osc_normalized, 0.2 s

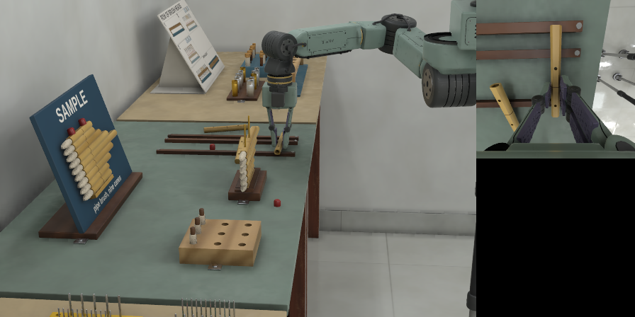R 630 -134 850, 0 0 -100, -100 3 0, 15. Base. Camera 453 1819 1460, 14 -94 -32, -99 -14 -2

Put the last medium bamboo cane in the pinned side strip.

[-0.005, 0.011, 0.102, 0.000, 0.000, 0.000, 0.99, 0.000, 0.000, 0.000]
